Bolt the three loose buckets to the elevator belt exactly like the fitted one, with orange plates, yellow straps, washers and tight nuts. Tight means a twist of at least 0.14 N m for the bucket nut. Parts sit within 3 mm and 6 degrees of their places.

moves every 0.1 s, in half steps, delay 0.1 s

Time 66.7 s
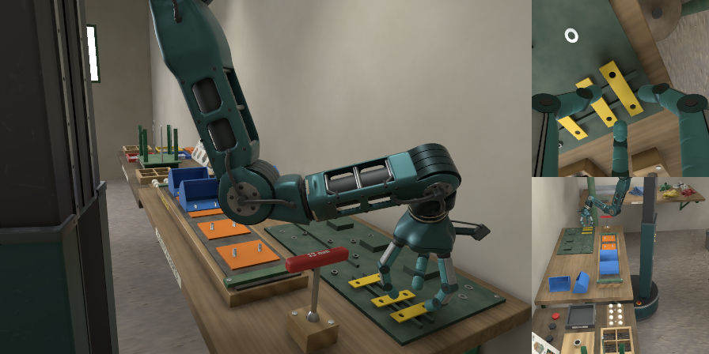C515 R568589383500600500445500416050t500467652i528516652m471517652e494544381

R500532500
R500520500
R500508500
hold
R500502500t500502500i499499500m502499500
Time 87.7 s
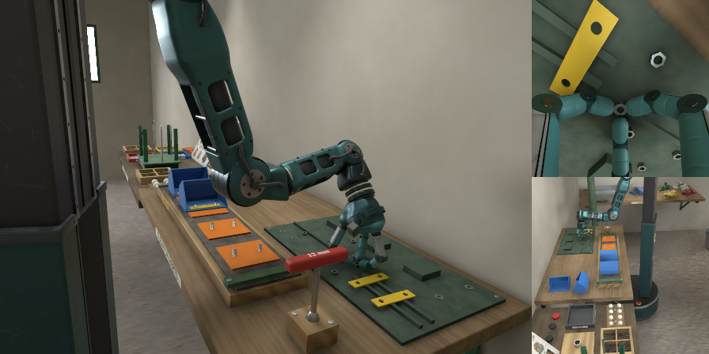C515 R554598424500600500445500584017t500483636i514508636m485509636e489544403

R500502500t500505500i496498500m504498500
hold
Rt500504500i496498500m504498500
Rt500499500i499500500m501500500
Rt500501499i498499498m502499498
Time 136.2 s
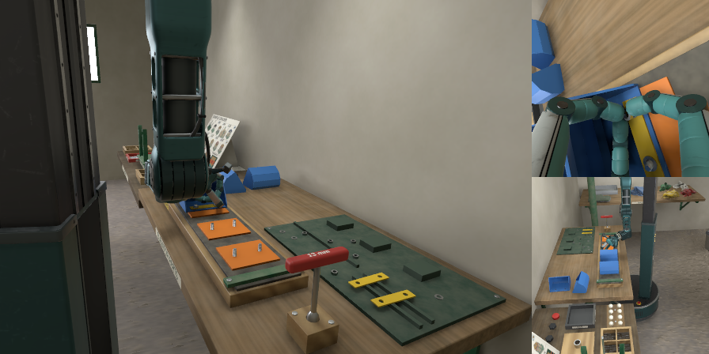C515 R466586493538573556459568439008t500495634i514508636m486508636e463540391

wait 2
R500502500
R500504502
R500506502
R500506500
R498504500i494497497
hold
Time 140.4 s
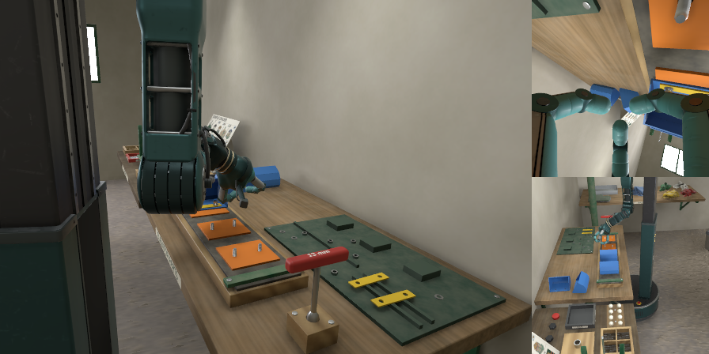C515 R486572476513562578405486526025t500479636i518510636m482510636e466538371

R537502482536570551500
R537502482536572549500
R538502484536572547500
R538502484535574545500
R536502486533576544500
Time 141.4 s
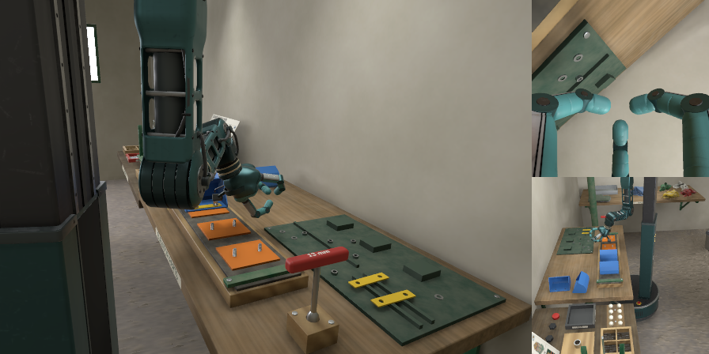C515 R509574466574550544535415539025t500479636i518510636m482510636e464540383

R540504489525584536500
R540506489523584536500
R541506489521584535500
R544506487518584537500
R544508487516584538500
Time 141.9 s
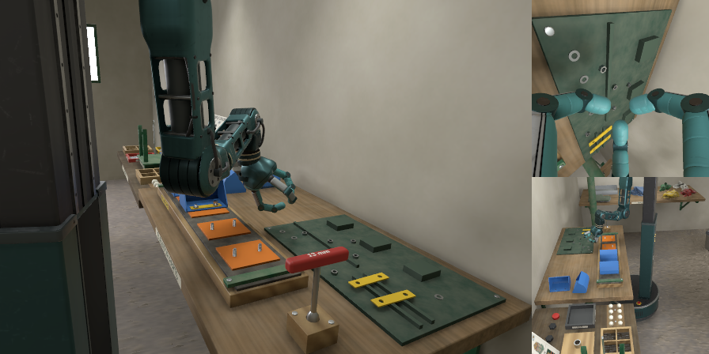C515 R519576462572569501568429485025t500479636i518510636m482510636e468539396

R544510487514586538500
R546510488511586540500
R548512486511582540500
R549516484511582541500
R547518482511582543500
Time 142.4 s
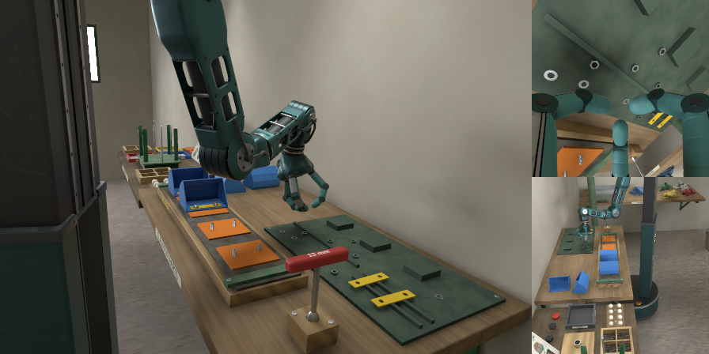C515 R530580457527591469552459426025t500479636i518510636m482510636e482535411

R547522482508580545500
R547528484508576545500
R540532487507566541500
R532534487505552534500
R519532490503532521500
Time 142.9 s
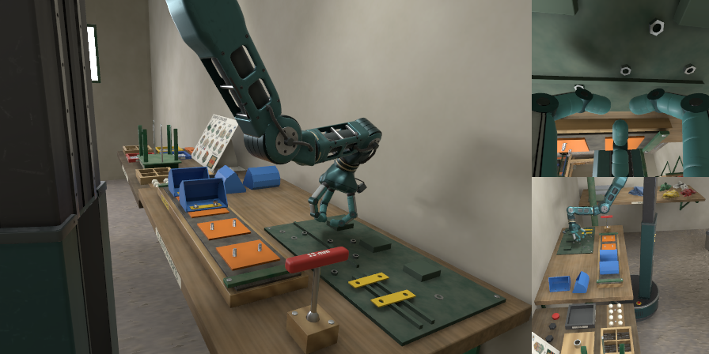C515 R540587453468592477503477403025t500479636i518510636m482510636e503526413

R507524495502514509500
R502514498
hold
hold
hold
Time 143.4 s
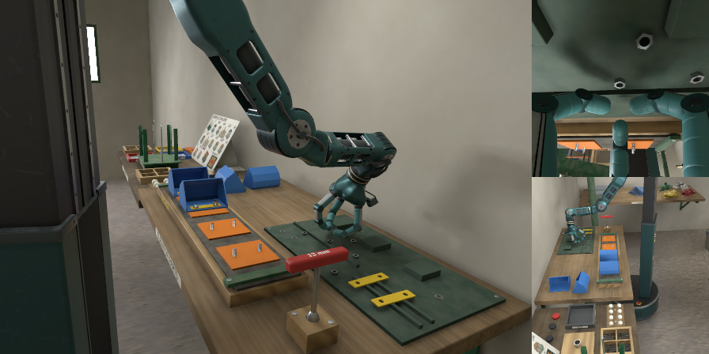C515 R542591453459589482494478403025t500479636i518510636m482510636e509523413

R498510500500508500500
R498518502500514500500
R498526502500512500500
R500530502500510498500
R502526500
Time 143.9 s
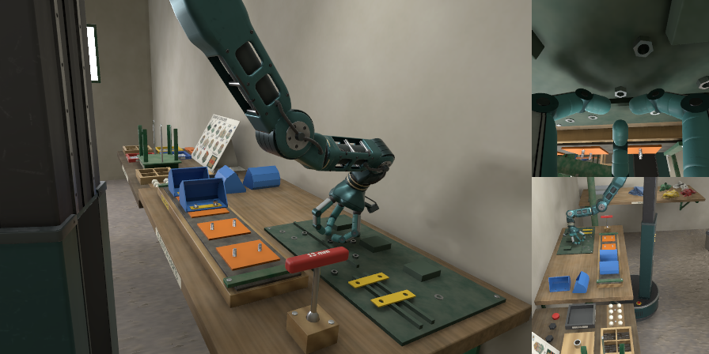C515 R542595453458589485487478403025t500479636i518510636m482510636e508524412

R500518500500502500500
hold
hold
Rt500502501i498499501m502499500
Rt500505501i496498501m504498500
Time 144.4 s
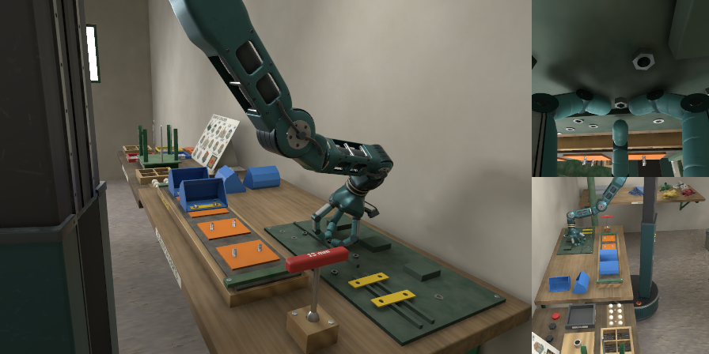C515 R542598453458590486485478404024t500480636i517510636m482510636e509523413

hold
R498504498t500504500i496498500m504498500
Rt500501500i498499500m504498500
Rt500499500i501500500m504498500
Rm504498500
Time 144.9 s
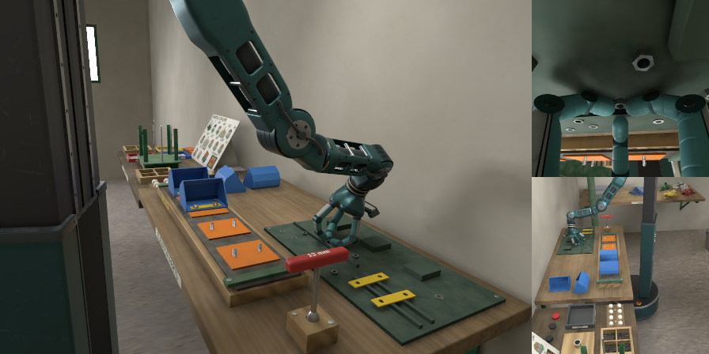C515 R542598453458590486485478404014t500484637i514508637m487507636e509523413

Rm504497500
Rm504497500
Rm504497500
Rm504497500
Rt500501499i499499499m501499498
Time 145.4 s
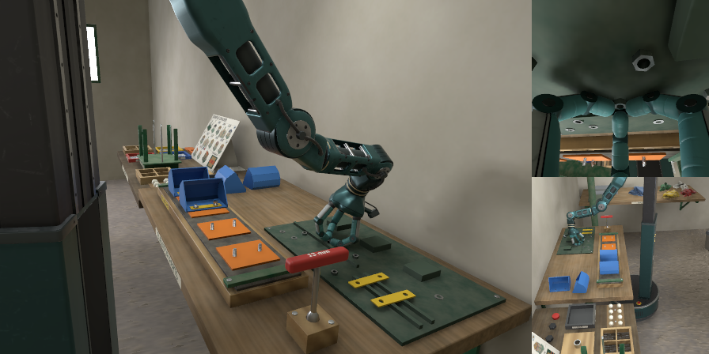C515 R542598453458590486485478404009t500484636i514508636m494503637e509523413

Rt500502499i497498498m502499497
hold
Rt500503499
hold
hold
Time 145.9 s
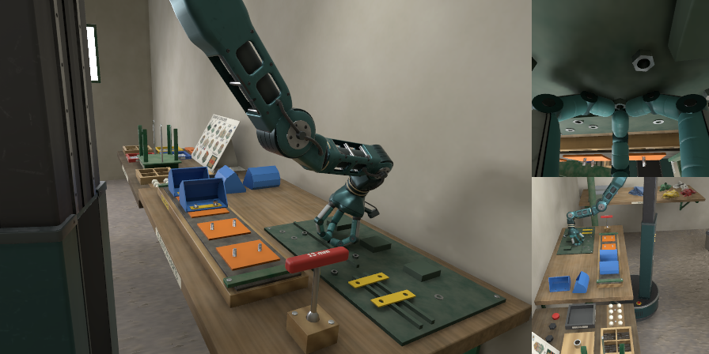C515 R542598453458590486485478404008t500484636i514508636m496503634e509523413

R498496500500498500500
R498488500500496498500
R498486500505484489500t500502499i497498499
R496490499510468476500m500500501
R492490498514452464500
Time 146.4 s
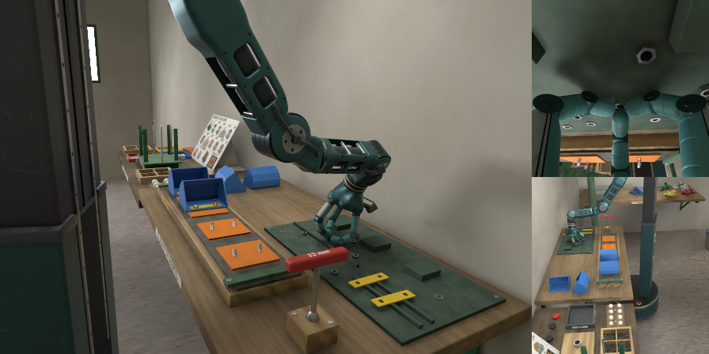C515 R542596453469594485495482402008t500484636i514508636m496502634e503527411

R490488498517440455500
R490488498518432449500
R490488498519428445500
R493488496517426444500
R493488496515426444500
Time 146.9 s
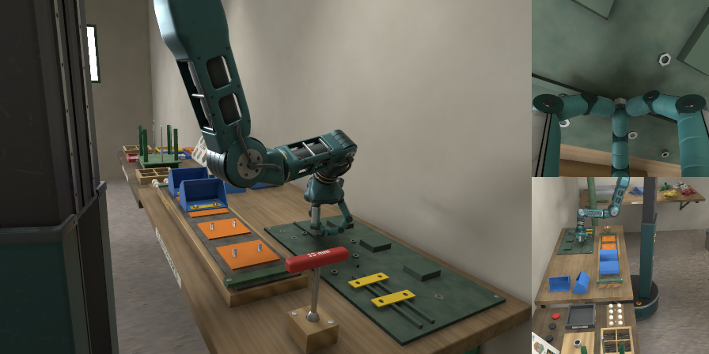C515 R541593453518598496544488411008t500484636i514508637m496503635e487535403

R495488497513428442500
R495488497511428441500
R495490495509428443500
R497490495509430445500
R499490496506434446500
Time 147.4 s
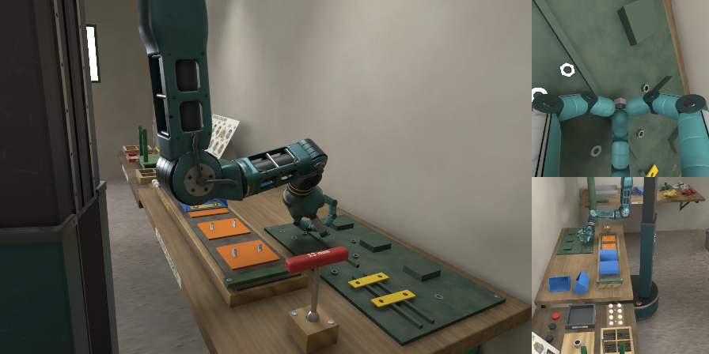C515 R540590453557575533579460453008t500484636i514508637m496503635e468540389

R498492498504436448500
R498492498503438449500
R500492498503438449500
R501492496501438449500
R501492496499440449500
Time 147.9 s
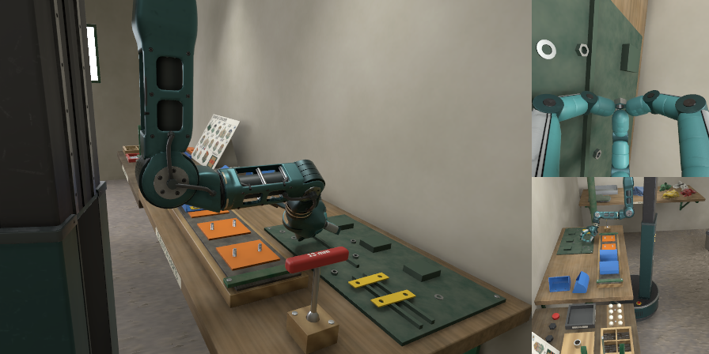C515 R540586453555544570566425496008t500484636i514508637m496503635e460540385

R500492498497438448500
R500494498498436446500
R502494498496434444500
R502492498495432441500i496498497m500500499
R502492500493430441500
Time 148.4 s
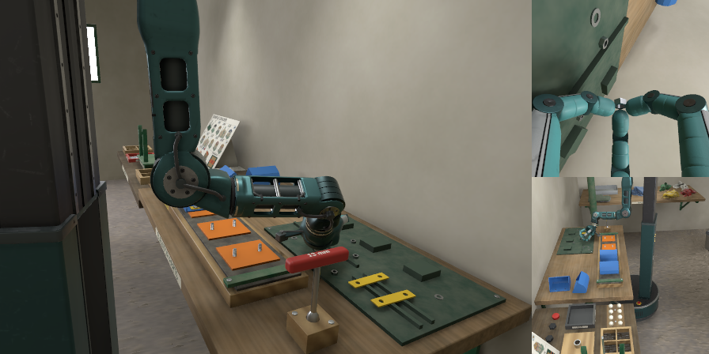C515 R540584452518525595508403524008t500484636i514508636m496503635e467540388

R502494500490428438500
R502496500488428438500
R502498500488428438500
R502502502488428438500
R500504502485430439500
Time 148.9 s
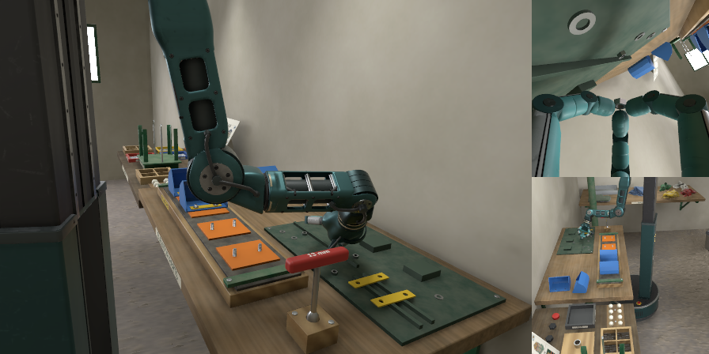C515 R539583452475536590445418518008t500484636i514508636m496502634e479539390

R500510502483432439500
R499516504483432439500
R497528503483440447500
R498536502485452458500
R498538500492472473500
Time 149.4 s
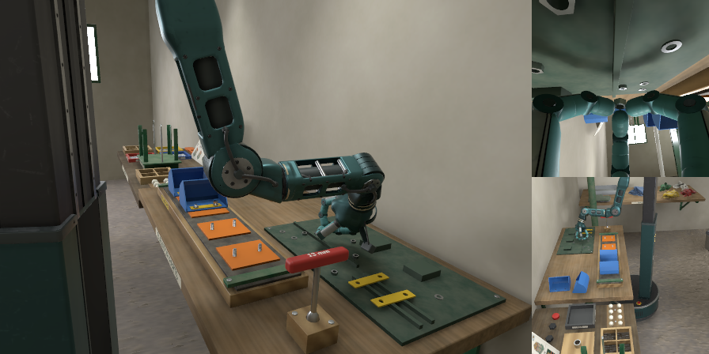C515 R538589452456568559411459481008t500484636i513508636m496502634e485537394

R498534500497488487500i497498498
R498524500499496496500m500500501
R500514500i498499499
Rt500501500i499500500m499500500
R500502500t500499500i501500500
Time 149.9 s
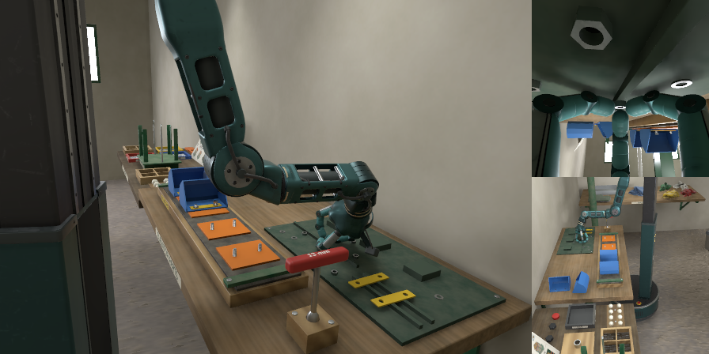C515 R538596452457573553410466474008t500484636i514508636m496503635e486537395

Rt500498500i501501500m499501499
Rt500497500i502501500m498501500
Rt500497500i503502500m497502500
Rm493504501
Rt500499500i501500500m491505502
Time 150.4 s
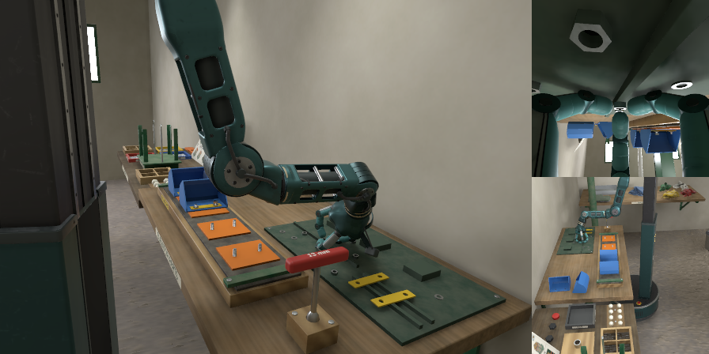C515 R538596452457573553410466474014t500481636i516509636m493504634e486537395

Rt500501500
Rt500501500m495503501
hold
Rm499501501
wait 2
R499500504
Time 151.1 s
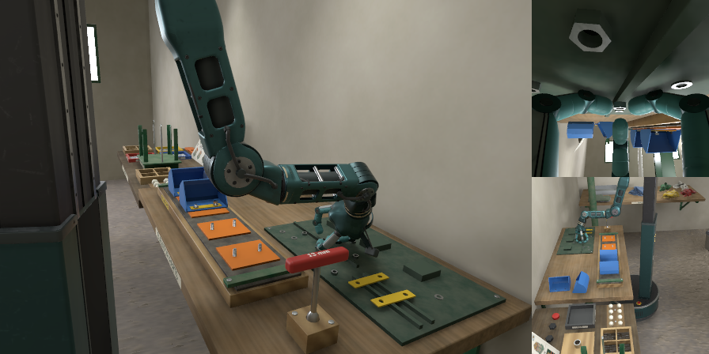C515 R538596452457573553410466474021t500481636i516509636m484509637e486537395

R497500505t500503500i498499500m503498500
Rt500505500i496498500m505497500
R500500502t500505500i496498500
Rt500504500i496498500m505497500
Rt500499500i500500499m505497500
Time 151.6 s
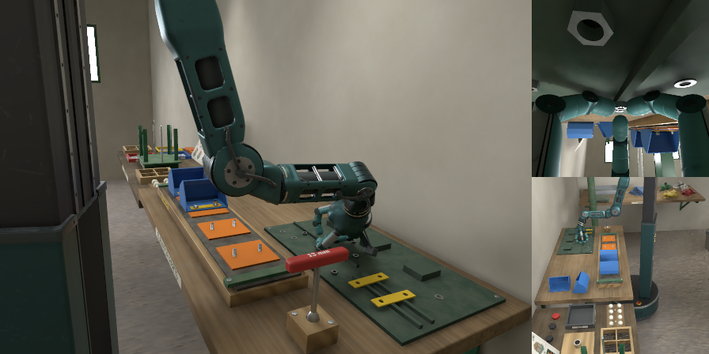C515 R538596453457573553410466474012t500485637i514508637m489506637e486537395

Ri500500499m505497499
Rm505497499
Rt500502499i498499499m501499499
Rt500504498i496498498m502499498
Rt500505497i495497497m502499497
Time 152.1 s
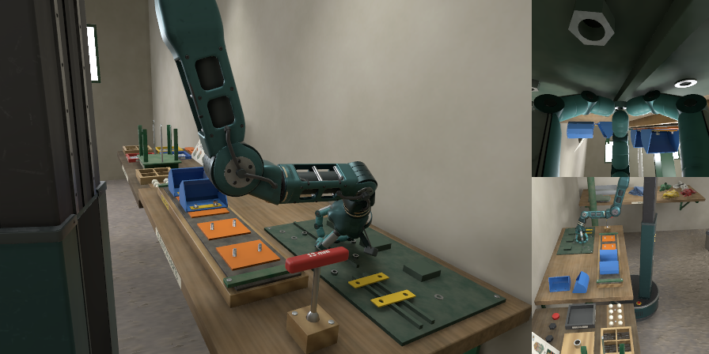C515 R538596453457573553410466474009t500485637i514508636m494503636e486537395

R500498500t500504498m503498498
R500492500i495497497
R498482500500498500500m502499499
R489468504500496500500
R473456508500492500500
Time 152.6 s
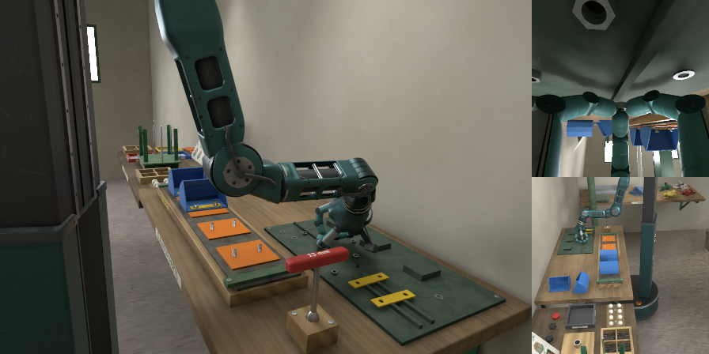C515 R537593453457573552410466473007t500486636i514508636m495503635e485537395

R445450518500484500500
R416446528500476502500
R394454533500470502500
R385462535500466500500
R380470538502464500500
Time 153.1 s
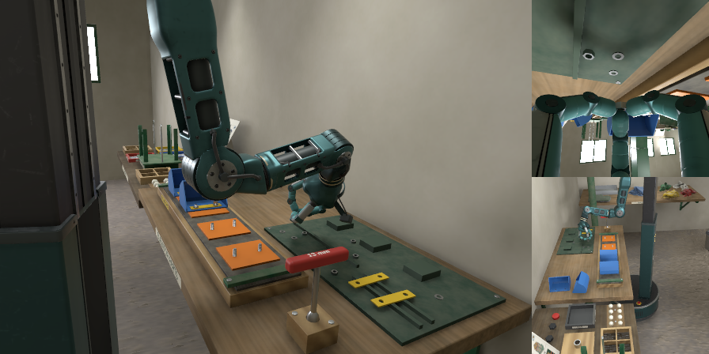C515 R517580459448574542417466456007t500486636i514508636m495503635e477539394

R380478540502464502500
R378484542500464502500
R380490542500466502500
R379496544502466502500
R379500544502466502500
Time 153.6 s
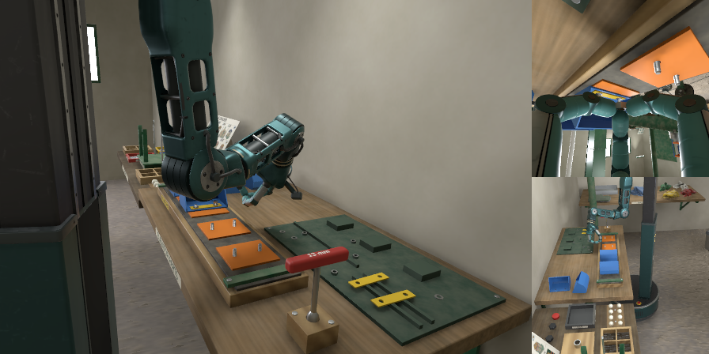C515 R483575470437574523436466431007t500486636i514508636m495503635e470539393

R379508546502468502500t500502499m502499497
R383516547502470502500
R402526541502476502500
R424532536500482500500m501500500
R453532526500490500500
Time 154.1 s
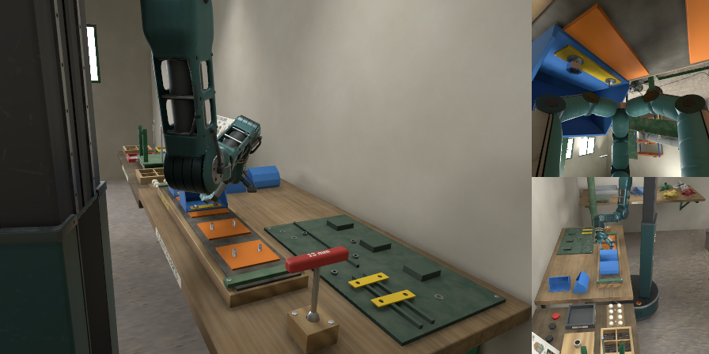C515 R453580481432573504457466416005t500486636i513508636m497502632e468539399

R476524517502496500500
R492512508
R500504502
hold
hold
